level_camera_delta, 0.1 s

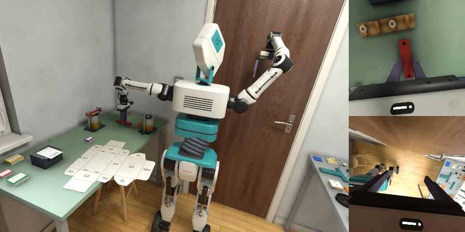R 645 209 1365, 0 100 0, 96 0 -27, 128. L -382 735 1584, 0 100 0, -33 0 -94, 34. Base. Camera 1566, 3 38 93, 100 -9 0

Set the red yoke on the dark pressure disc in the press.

R501500499500500500500 L516459495500475500492 B500500500
